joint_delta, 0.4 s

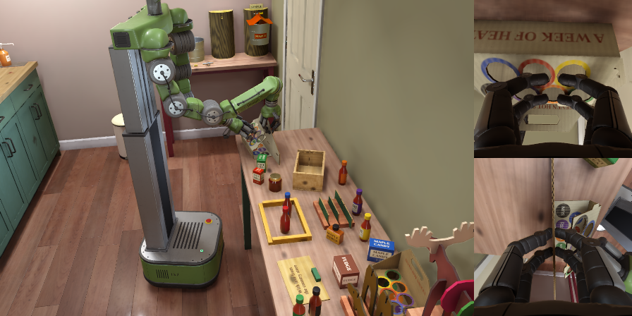R joints -21 13 41 60 131 148 -58, 524 16 955, -5 17 -98, -93 -38 -1, 0, tips 18 -4 145, 18 8 145, -18 7 146, -18 -5 146. L joints -50 -20 12 111 99 100 128, 436 72 903, 75 30 -59, -37 93 0, 13, tips 18 15 131, 18 -14 130, -18 -14 131, -18 15 131. Torso joints 761. Base. Camera 567 -1768 1879, -10 85 -52, 99 9 -4

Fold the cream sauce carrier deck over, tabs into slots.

R500501488501506490507500t500527483i500461472m500460470r500538471 L652551569478671646246501t500499499i500499500m500500500r500500500 B500500500
